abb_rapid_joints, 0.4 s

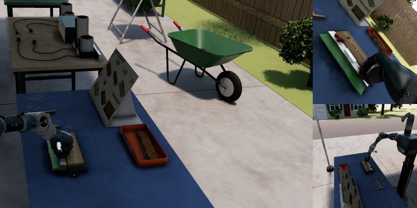R joints 29 78 -57 118 48 -36 28, 452 -257 60, 3 1 -100, 91 41 3, 7, tips 15 35 125, 23 58 125, 6 56 125, -10 43 56, -22 42 51. Torso joints 781. Base. Camera 266 -1697 999, 34 84 -43, 94 -33 8
MoveAbsJ [29.2,77.6,-56.9,118.1,48.2,-36.0,27.9], vmax, fine, tool0;
g_MoveTo 6.6;
Set_thumb [15.2,35.4,124.8];
Set_index [23.2,57.9,125.4];
Set_middle [6.0,56.1,125.2];
Set_ring [-10.1,43.2,55.7];
Set_little [-21.9,41.6,50.8];
Set_torso [781.4];
Set_base [0.0,0.0,0.0];

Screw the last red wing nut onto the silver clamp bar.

MoveAbsJ [33.2,77.2,-59.8,113.2,66.9,-32.4,2.4], vmax, fine, tool0;
g_MoveTo 0.0;
Set_thumb [15.2,53.1,117.9];
Set_index [22.0,48.6,122.3];
Set_middle [5.7,49.4,122.2];
Set_ring [-10.3,43.5,55.6];
Set_little [-21.5,41.6,50.8];
Set_base [0.0,0.1,0.0];
